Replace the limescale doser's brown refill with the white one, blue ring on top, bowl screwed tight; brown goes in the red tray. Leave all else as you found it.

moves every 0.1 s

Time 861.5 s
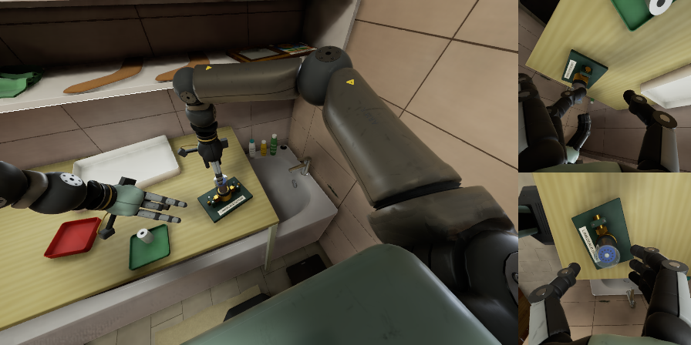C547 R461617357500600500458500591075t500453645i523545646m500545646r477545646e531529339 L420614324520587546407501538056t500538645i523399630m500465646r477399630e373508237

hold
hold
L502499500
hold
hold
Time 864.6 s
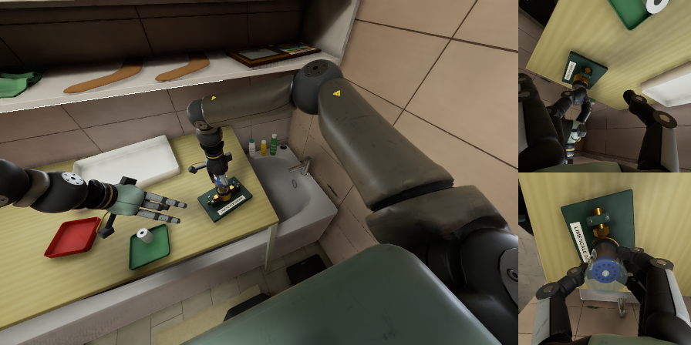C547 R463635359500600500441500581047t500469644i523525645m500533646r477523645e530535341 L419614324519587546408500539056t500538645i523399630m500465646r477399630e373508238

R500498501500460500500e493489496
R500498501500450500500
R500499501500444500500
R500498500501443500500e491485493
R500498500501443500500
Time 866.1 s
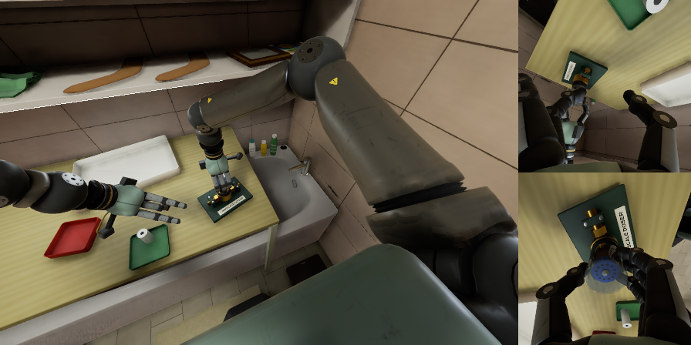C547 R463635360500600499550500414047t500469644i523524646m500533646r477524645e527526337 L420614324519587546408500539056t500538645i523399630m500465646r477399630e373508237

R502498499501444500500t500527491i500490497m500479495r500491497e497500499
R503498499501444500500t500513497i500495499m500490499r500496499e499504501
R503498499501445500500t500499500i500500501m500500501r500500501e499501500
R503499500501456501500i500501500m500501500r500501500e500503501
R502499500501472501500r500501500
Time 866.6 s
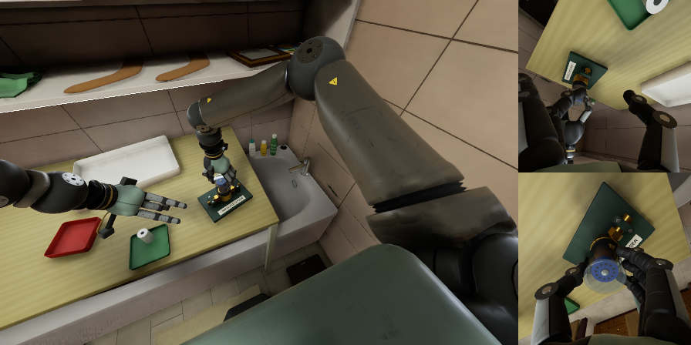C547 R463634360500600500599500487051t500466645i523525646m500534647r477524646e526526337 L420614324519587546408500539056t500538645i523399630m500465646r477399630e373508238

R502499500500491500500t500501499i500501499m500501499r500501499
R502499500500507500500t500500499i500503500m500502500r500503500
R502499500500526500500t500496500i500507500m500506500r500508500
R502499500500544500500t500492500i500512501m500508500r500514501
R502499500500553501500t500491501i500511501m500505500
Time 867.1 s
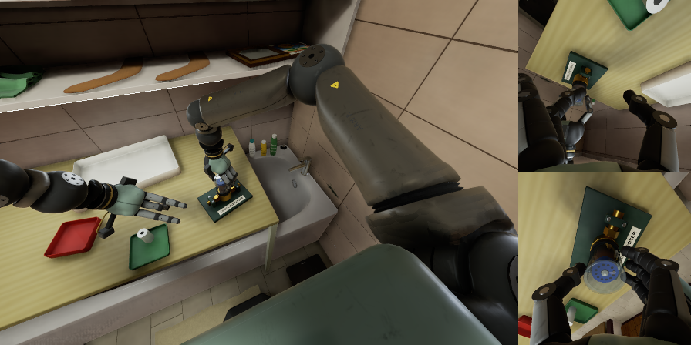C547 R463634360501600500590499457059t500462644i523532646m500539647r477532646e528529338 L420614324519587546408500539056t500538645i523399630m500465646r477399630e373508237

R501500499500555501500t500495501m500502500
R501500499500556500500t500499500m500499500e501512503
R501500499499556500500t500501500m500498500
R501499499499555500500
R501499499500555500500e500511502
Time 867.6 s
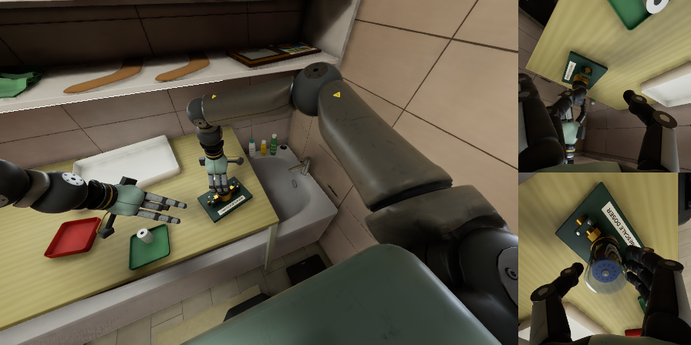C547 R463634360500600500508500400064t500458645i523539647m500540647r477539646e530536341 L420614324519587546408500539056t500538645i523399630m500465646r477399630e373508237

R501499499500555500500e498503500
R502499499500555500500e499502500
R501499499499556500500e497500499
R501500499499556500500e499503500
R501499499500556500500e497499499
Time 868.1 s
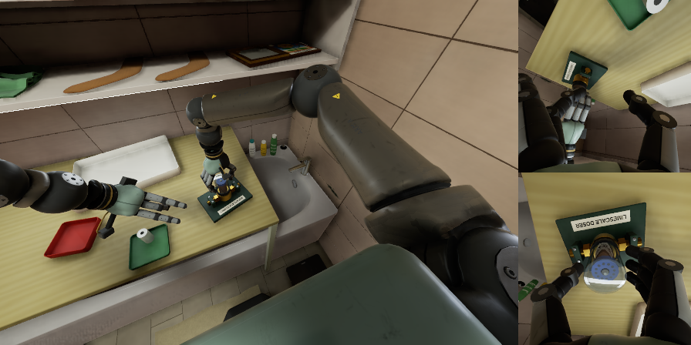C547 R463635360500600500413500451064t500458645i523539647m500540647r477539646e530537341 L420614324519587546408500539056t500538645i523399630m500465646r477399630e373508237

R502499499500556500500e497499499
R501499499500556500500e499502500
R501500499500555501500e498502500
R501499500500555501500e499501500
R502499499499555500500e499502500
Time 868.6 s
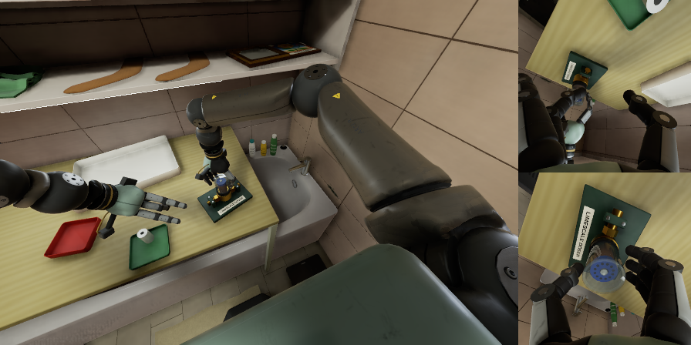C547 R463635360500600500409500542064t500458645i523539647m500540647r477539646e530537341 L420614324519587546408500539056t500538645i523399630m500465646r477399630e373508237

R502499499499556500500e498504500
R501500499500555500500i500499500r500499500
R501500499500545500500t500504500i500496500m500496500r500496500
R502499500500529500500t500508500i500492500m500492500r500492500e501505501
R502499499500519500500t500511500i500490500m500489500r500490500
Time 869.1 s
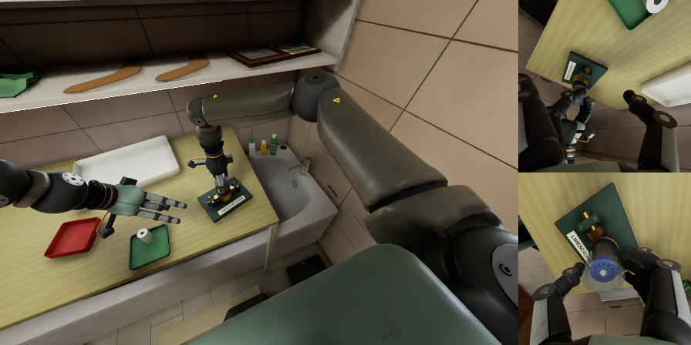C547 R463635360501600500476500597055t500463645i523534647m500535647r477534647e531540341 L420614324519587546408500539056t500538645i523399630m500465646r477399630e373508237

R501499499500517500500t500512500i500494500m500489500r500489500
R499499499500517501500t500505499i500499500m500499500r500499500e501517502
R500499500500514501500t500516496i500494499m500492498r500496499e503529503
R501500501500508500500t500527491i500488497m500486496r500491497
Rt500530489i500487496m500483495r500488496
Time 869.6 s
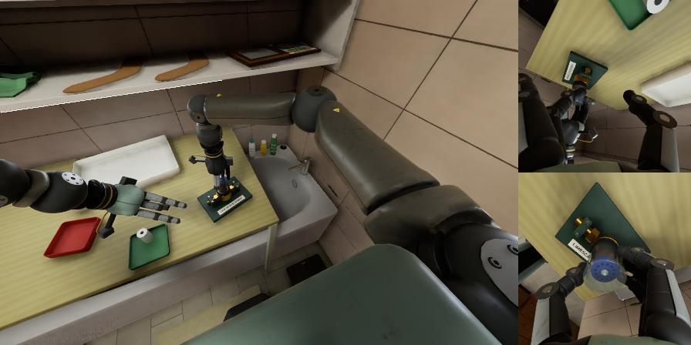C547 R463634359501600499499501600048t500467645i523526646m500533647r477524645e532548343 L419614324519587546408500539056t500538645i523399630m500465646r477399630e373508237

Rt500533488i500486496m500478495r500487497
Rm500477495r500490498
hold
R500498502500492501500t500529490i500489497m500479495r500493498
R500498501501472501500t500526492i500491498m500481496r500495499e497480498
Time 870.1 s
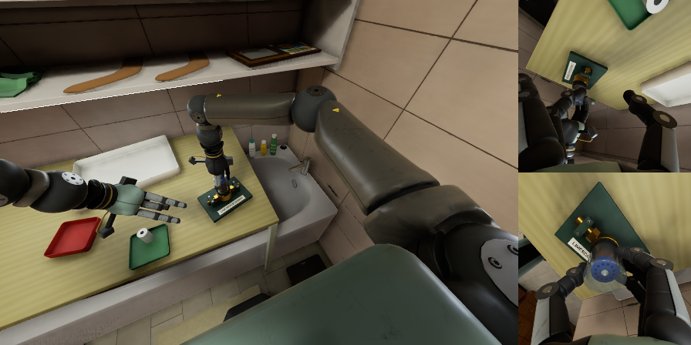C547 R463635359500600499489501599047t500468644i523525645m500533647r477523645e532548343 L419614324519587546408500539056t500538645i523399630m500465646r477399630e373508238

R500498501501453501500t500523493i500492498m500483496r500496499e492465495
R500498501500445500500t500521495i500493499m500484497r500497500
R500498501500443500500t500520495i500494499e493481495
R500498501500443501500t500519495m500485497r500498500
R500499500501443501500
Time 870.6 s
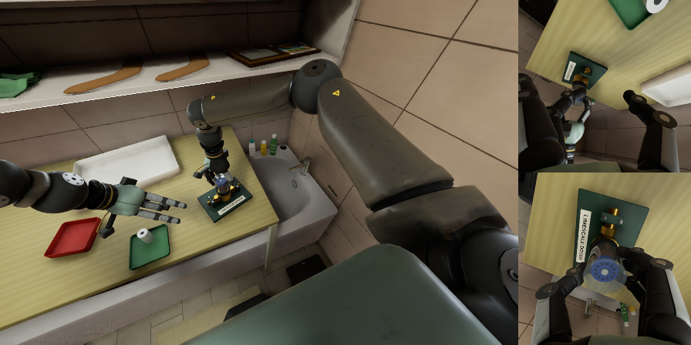C547 R463635360500600500410500544048t500467645i523525646m500533647r477523646e530535340 L420614324519587546408500539056t500538645i523399630m500465646r477399630e373508238

R500499500501443500500t500519495
R501498500501443500500t500518495i500495498m500486497
R501499499500443500500r500498499
R501499499500444500500t500518496i500495499
R501499499500444500500t500517496
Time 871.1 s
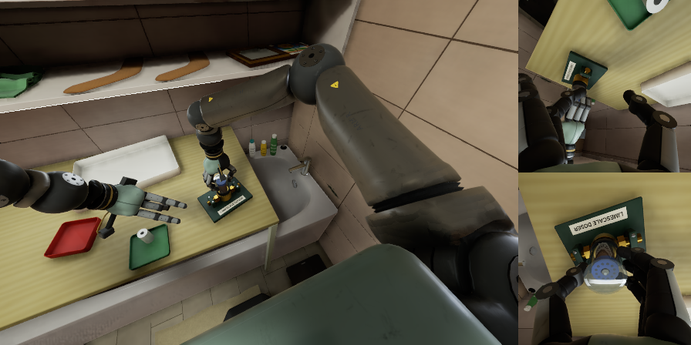C547 R463635360500600500412500453048t500468645i523526646m500533647r477524645e528528338 L420614324519587546408500539056t500538645i523399630m500465646r477399630e373508237

R501498499500443500500i500494499
R501498499501444500500e497498498
R501499499501444500500e499502500
R502499499500444500500e499504501
R502499499500444500500
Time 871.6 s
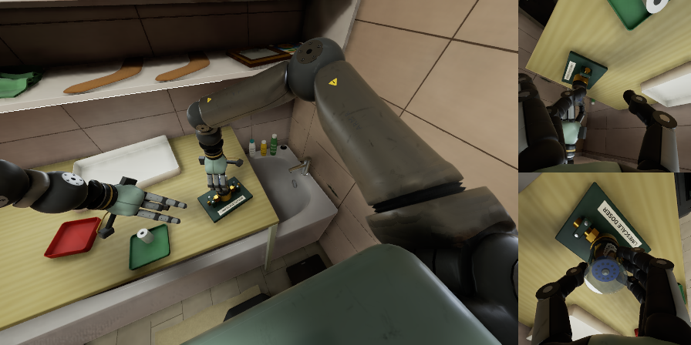C547 R463635360500600499508499400048t500468645i523526646m500534647r477524645e526526337 L420614324519587546408500539056t500538645i523399630m500465646r477399630e373508237

R502499499501445500500e498500499
R502499499501444500500t500511498i500496499m500490499r500498500e499502500
R503498500500445500500t500503500i500499500m500498500r500499500e500503501
R503499500501449500500t500499500i500501500m500501500r500501500
R503499500501464501500e499501500
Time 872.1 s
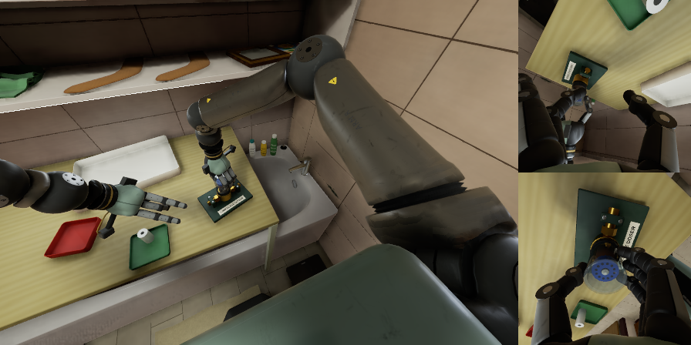C547 R463634360500600500587500451051t500466645i523527646m500535647r477525646e526525337 L420614324519587546408500539056t500538645i523399630m500465646r477399630e373508238

R503499500500482500500i500501500m500501500r500502500
R502499501500500500500t500500499i500502500m500501500e499507502
R501499500500516500500t500497500i500504500m500504500r500505500
R501499499500535501500t500493500i500510500m500507500r500512500
R502499499500549500500t500491500i500510501r500514501
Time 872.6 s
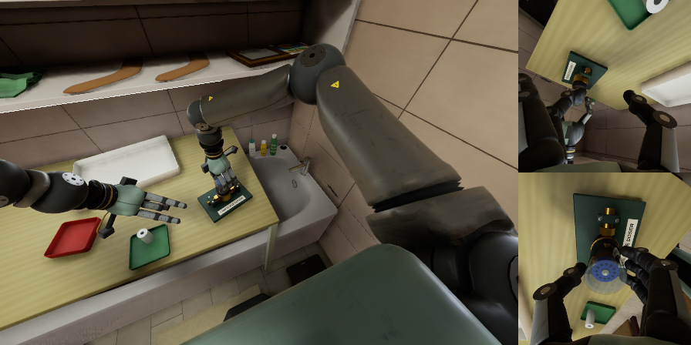C547 R463634360500600500577500436058t500463645i523531646m500538647r477530646e528528338 L420614324519587546408500539056t500538645i523399630m500465646r477399630e373508237

R502500499500555500500t500495500i500508500m500503500r500509501
R501500500500556500500t500498500m500500499e501512503
R501499500500556500500i500502500m500498500
R500499499500555500500t500501500
R501500499499556500500m500499500e502513503
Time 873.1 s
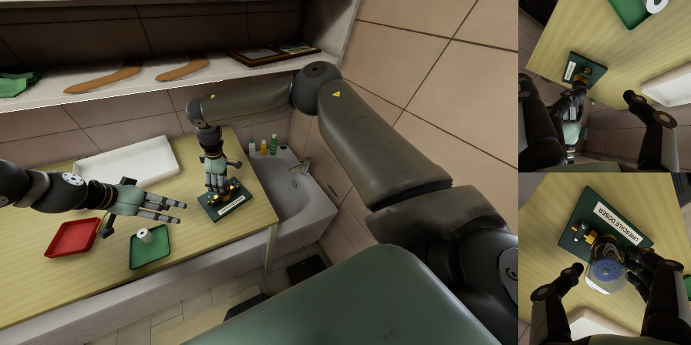C547 R463634360500600500474500403064t500458645i523539647m500540647r477539647e530536341 L420614324519587546408500539056t500538645i523399630m500465646r477399630e373508237

R502500499499555501500e500505501
R502499499500555500500e499502500
R501499499500556500500e497500499
R501499499500556500500e496500499
R501500499499556500500e497500499
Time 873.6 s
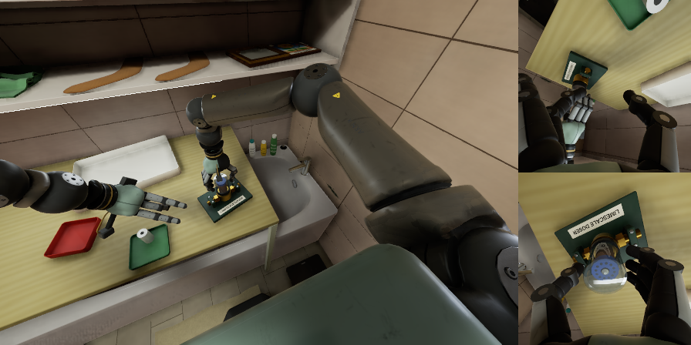C547 R463634360501600500403501474063t500459645i523539647m500539647r477539647e530537341 L420614324519587546408500539056t500538645i523399630m500465646r477399630e373508237

R501500499499555500500e499503500
R502499500500556500500e499502500
R502499500500556500500e499502500
R501499499500556500500e497500499
R501500499500556500500
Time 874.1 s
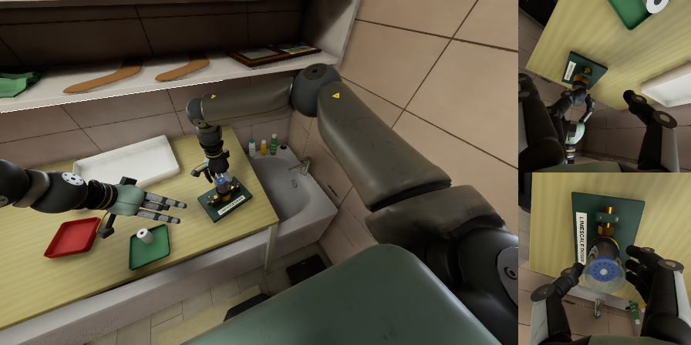C547 R463634360501600500429501570063t500459645i523539647m500539647r477539647e530537341 L420614324519587546408500539056t500538645i523399630m500465646r477399630e373508237

R501499499500550501500t500502500i500498500m500498500r500498500e501509502
R502500499500537501500t500506500i500494500m500494500r500494500
R502499499500524500500t500509500i500491500m500491500r500491500
R501500499499518500500t500511500i500489500m500489500r500489500
R501499499500517500500t500502500i500499500m500499500r500499500
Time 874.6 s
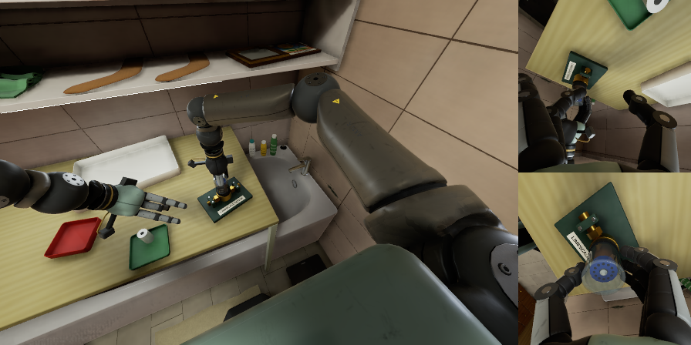C547 R463635360500600499479501598050t500464645i523530647m500532647r477530647e531541342 L420614324519587546408500539056t500538645i523399630m500465646r477399630e373508238

R500499499500518500500t500506498i500499499m500499499r500499499
R500499500500517501500t500513497i500498499m500495499r500498499e501526502
R501499500500510500500t500516496i500495498m500493498r500495498e502528502 Le500502501
R502500501500503500500t500517496i500493499m500490498r500493499
R501499501t500517496i500494499m500489498r500494499
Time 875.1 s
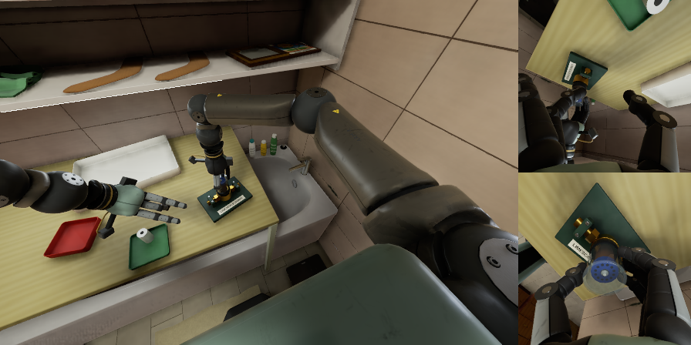C547 R463634359500600500498500600048t500467644i523526645m500533646r477525645e532549343 L419614324519587546408500539056t500538645i523399630m500465646r477399630e373508238

hold
R501499501500496500500m500488499
R501499501501477500500m500488498e496481498
R501499501501456500500e492463495
R501498501500445500500
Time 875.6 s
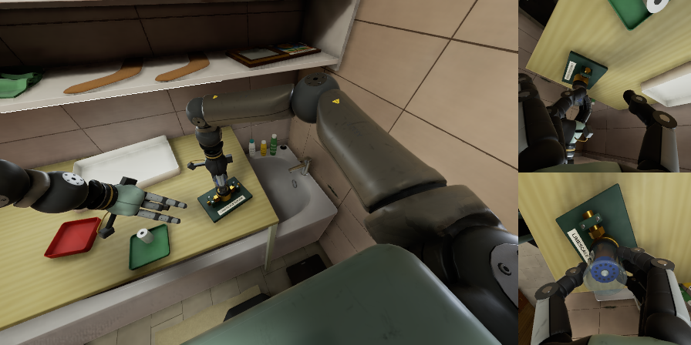C547 R463635360501600500457500590048t500467644i523525645m500533646r477524645e531541342 L419614324519587546408500539056t500538645i523399630m500465646r477399630e373508238

R501498501500443500500e494479495
R501499501500443501500
R501499501500443501500
R501498501501443500500
R501498500501443500500
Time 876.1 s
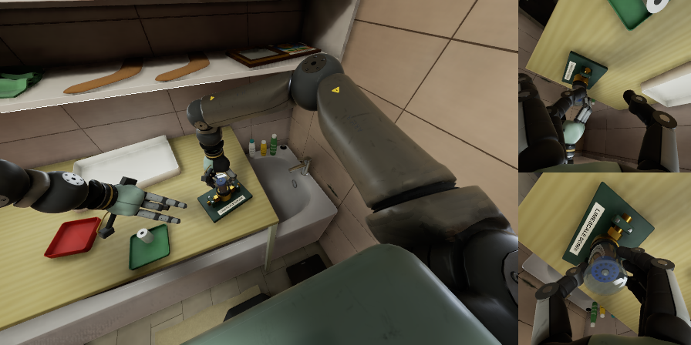C547 R463635360500600500400500508048t500467644i523526645m500533646r477524645e529532340 L419614324519587546408500539056t500538645i523399630m500465646r477399630e373508238

R500499500500442500500
R500499500500443500500
R501498500501443500500
R501498500501443500500
R501499499500444500500e496497498
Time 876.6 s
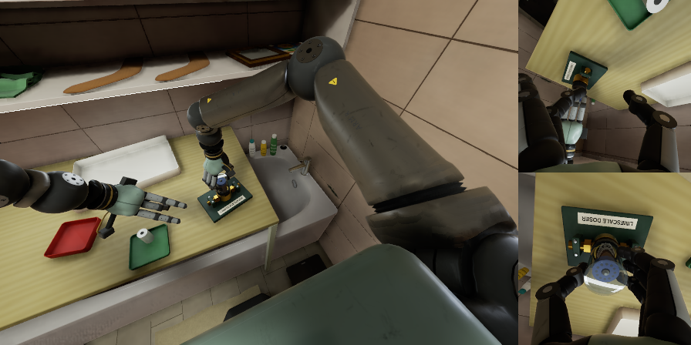C547 R463634360501600500444500417048t500468644i523526645m500534646r477525645e526526337 L420614324519587546408500539056t500538645i523399630m500465646r477399630e373508237

R501499499500445500500e499502500
R501499499501444500500e499502500
R501498499501445500500e498500499
R502499499500444500500e498502500
R502499499500444500500e499502500
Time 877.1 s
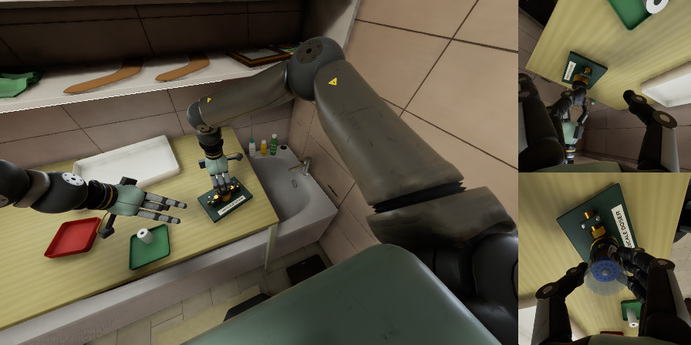C547 R463634360500600499543499410048t500468644i523526645m500534646r477525645e526526337 L420614324519587546408500539056t500538645i523399630m500465646r477399630e373508237

R502498499501444500500e498499499
R502498499501444501500e498499499
R502499500501444501500e499501500
R503499500501444500500e499501500
R503498500501445500500e498501500
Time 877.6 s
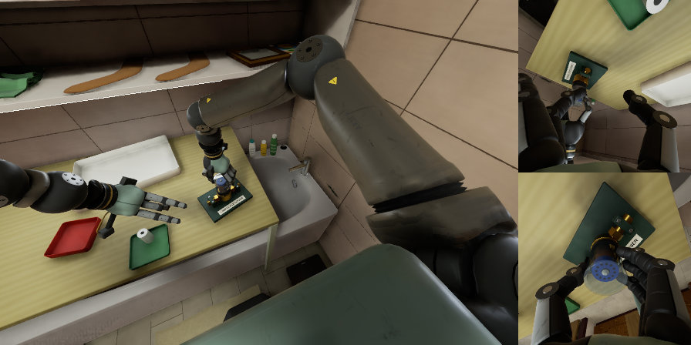C547 R463634360500600500600500493048t500468644i523526645m500534646r477525645e526525337 L420614324519587546408500539056t500538645i523399630m500465646r477399630e373508237

R503499500501445500500e500503501
R503499501500444500500e499501500
R503498501500445501500t500511498m500490499e499500500
R502498501501445501500t500504500i500499500m500497500r500499500e500503501
R502499501501448501500t500500499i500501500m500501500r500501500
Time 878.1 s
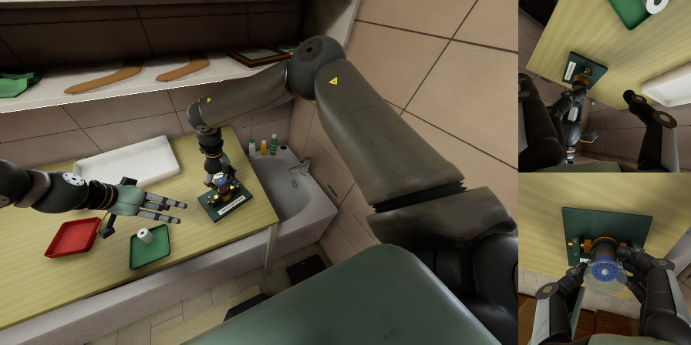C547 R463634360500600500557500582050t500467645i523526645m500534647r477525645e526525337 L420614324519587546408500539056t500538645i523399630m500465646r477399630e373508238

R502499501500468500500t500500499
R502499501500489500500t500500499i500502500m500501500r500502500
R502499500500498500500i500502500m500502500r500502500
Rt500499500i500504500m500504500r500504500
Rt500495500i500509500m500507500r500509500
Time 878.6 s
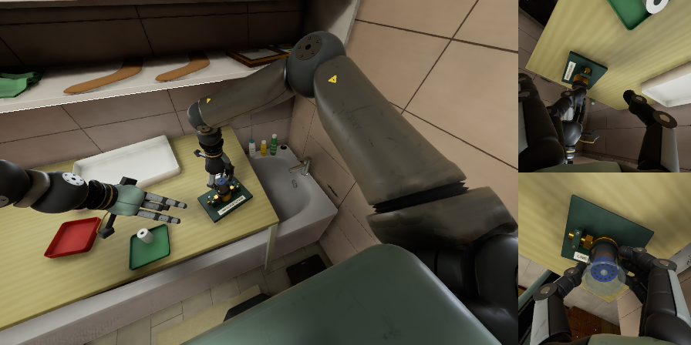C547 R463634360500600500540500592055t500464644i523529645m500537647r477528645e526524336 L420614324519587546408500539056t500538645i523399630m500465646r477399630e373508237

R502499499500511500500t500493500i500510501r500511501
R501499499500533500500t500493500i500508501m500503500r500509501
R500499499500549501500t500497501i500505501
R501500500500555501500m500499500
R502500500500555500500t500501500r500502500
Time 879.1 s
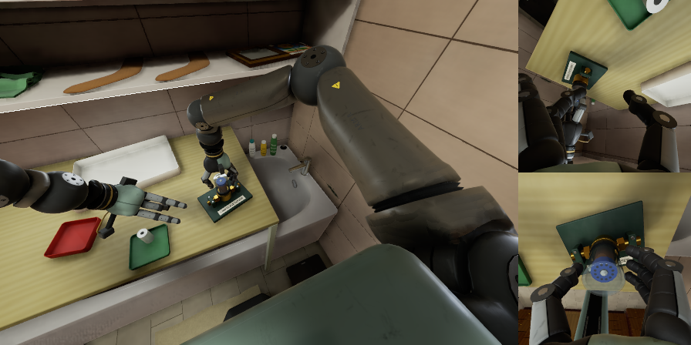C547 R463634360500600500591500540065t500458645i523539647m500540647r477538646e528529339 L420614324519587546408500539056t500538645i523399630m500465646r477399630e373508237

R501500499499555500500t500501500
R501499499499555500500
R501499499500555500500
R501500499500556500500e499507501
R502500499500556500500
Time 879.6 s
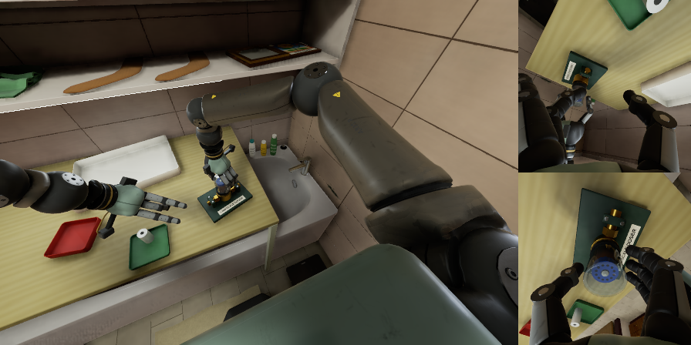C547 R463634360500600500581500442064t500458645i523539647m500540647r477539646e530536341 L420614324519587546408500539056t500538645i523399630m500465646r477399630e373508237

R501499499500555500500e498503500
R501499499499555500500e499502500
R501499499499555500500e497499499
R502500500500556500500e497500499
R501499500500556500500e497500499
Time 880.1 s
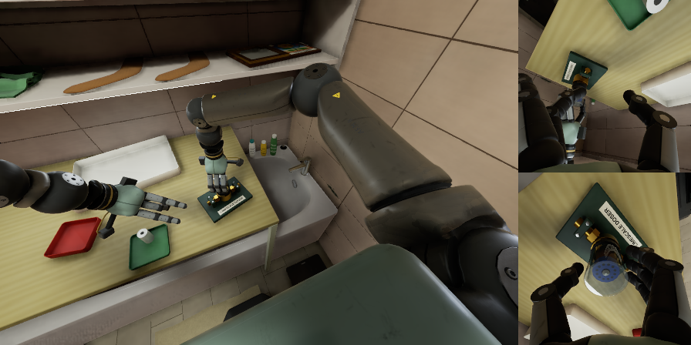C547 R463634360500600500490500400064t500458645i523539647m500540647r477539646e530536341 L420614324519587546408500539056t500538645i523399630m500465646r477399630e373508237

R501499499500555500500e498499499
R501499499500556500500e499502500
R502500499499555500500e499502500
R502500499499556500500e499502500
R501499499500556500500e499502500
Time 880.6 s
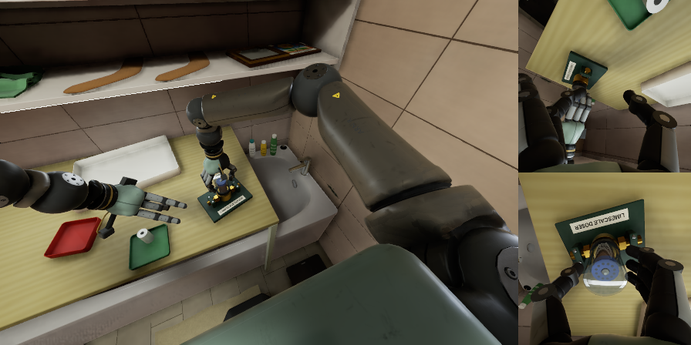C547 R463635360500600500414500449064t500458645i523539647m500540647r477539646e530537341 L420614324519587546408500539056t500538645i523399630m500465646r477399630e373508237

R501499499500556500500e499502500
R501500499500555500500e499502500
R502500499500555500500e497500499
R501499499499556501500e499502500
R501499499499556501500t500503500i500497500m500497500r500497500e499502500
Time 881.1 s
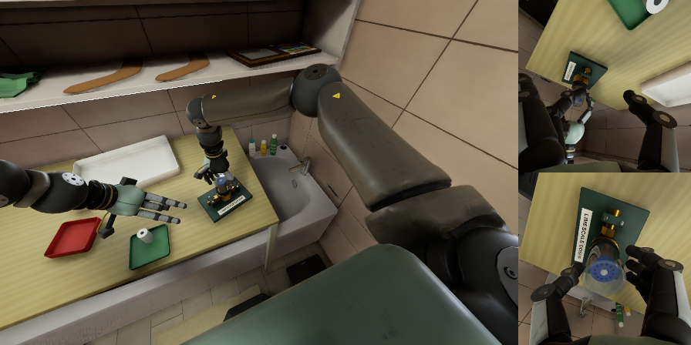C547 R463635360500600500418500558064t500458645i523539647m500540647r477539646e530537341 L420614324519587546408500539056t500538645i523399630m500465646r477399630e373508237

R502499500500556500500t500507500i500493500m500493500r500493500e498503500
R502499500500545500500t500510500i500490500m500490500r500490500
R501500499500523500500t500512500i500489500m500489500r500489500
R501500499500507500500t500501500i500500499m500500499r500501500
Rt500505499i500501500m500500499r500501500
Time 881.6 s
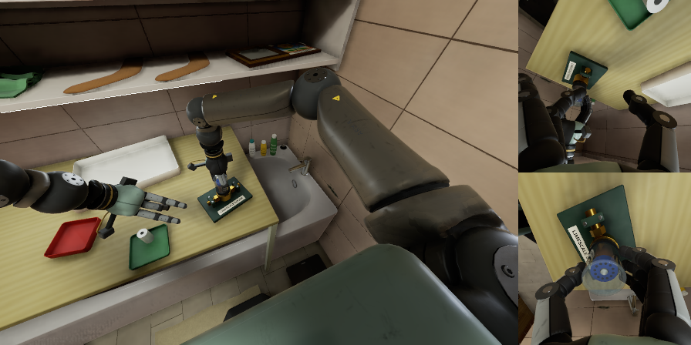C547 R463635360501600500458500591051t500465645i523530646m500533647r477531646e530539341 L419614324519587546408500539056t500538645i523399630m500465646r477399630e373508237

Rt500511497i500499499m500496499r500499499
R500499500500489500500t500515496i500495499m500493499r500495499
R500499500500467500500e496490497
R500498500501450501500t500517496i500493499m500489499r500493499
R500498500501444501500
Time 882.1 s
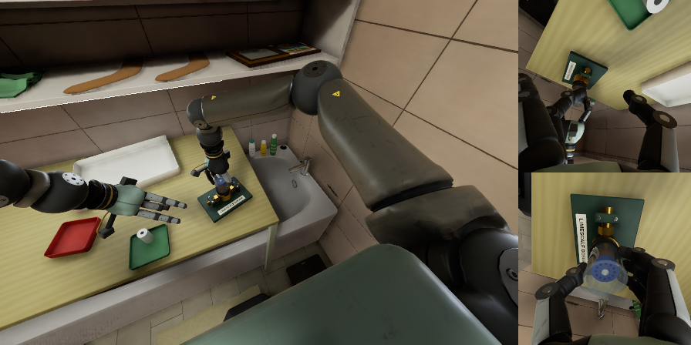C547 R463635360500600500419500558048t500468644i523526646m500533647r477525645e530535341 L419614324519587546408500539056t500538645i523399630m500465646r477399630e373508238

R500498500500443500500i500495499m500488498
R500498500500442500500i500495499m500487498e491485494
R500498499501443500500
R500498499501444500500
R500498499500444500500
